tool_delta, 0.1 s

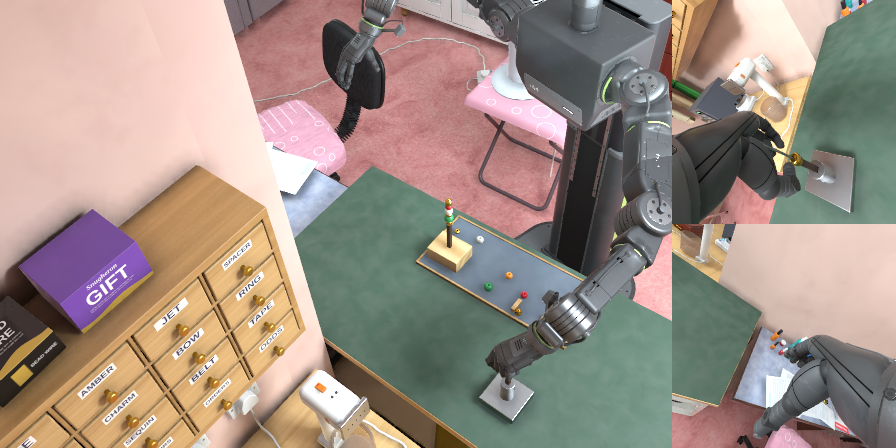R -90 1117 1450, 0 100 0, -84 0 -54, 81, tips 13 -10 103, 18 89 104, 3 90 105, -11 90 102, -24 88 86. L 174 1278 675, 0 100 0, 99 0 10, 12, tips 14 -22 91, 14 -56 92, 5 -37 62, -8 -34 55, -18 -33 50. Base. Camera 1433, -11 76 65, 99 14 0

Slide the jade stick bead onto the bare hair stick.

L500500485500500500501t500500500i500500500m500500500r500500500l500500500 B500500500
